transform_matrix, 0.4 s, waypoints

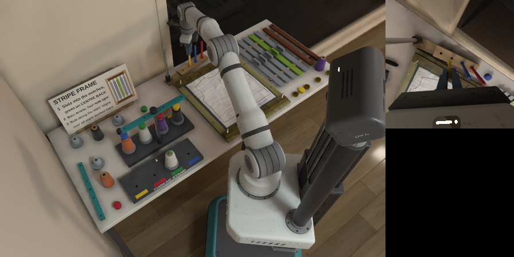R 391 -640 926, 0 0 -100, -20 -98 0, 9. Base. Camera 213 562 1998, 9 -57 -82, -99 -10 -4
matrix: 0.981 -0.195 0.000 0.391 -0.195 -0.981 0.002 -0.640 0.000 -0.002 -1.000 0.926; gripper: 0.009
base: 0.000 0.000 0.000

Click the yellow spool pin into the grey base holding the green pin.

matrix: 0.958 -0.288 -0.003 0.331 -0.288 -0.958 0.002 -0.502 -0.004 -0.001 -1.000 0.992; gripper: 0.000
